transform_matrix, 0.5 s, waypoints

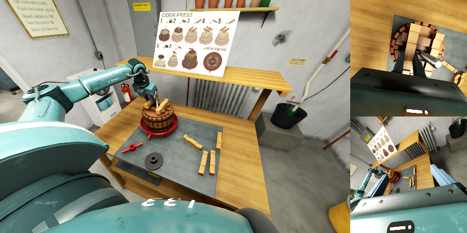R 236 -302 524, 82 46 -33, 32 -86 -39, 110. L 508 463 221, 29 6 -95, 17 -99 -1, 22. Base. Head 32 40. Camera 101 45 582, 65 40 -65, 53 -85 0
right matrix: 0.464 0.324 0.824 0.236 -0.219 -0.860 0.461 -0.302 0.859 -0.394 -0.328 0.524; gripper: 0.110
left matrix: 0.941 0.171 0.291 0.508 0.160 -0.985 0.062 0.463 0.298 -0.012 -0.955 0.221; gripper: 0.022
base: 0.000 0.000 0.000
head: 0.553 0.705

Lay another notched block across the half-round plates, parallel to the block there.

right matrix: 0.464 0.324 0.824 0.236 -0.219 -0.860 0.461 -0.302 0.858 -0.394 -0.328 0.524
left matrix: 0.941 0.171 0.292 0.509 0.160 -0.985 0.062 0.462 0.298 -0.012 -0.954 0.209; gripper: 0.000
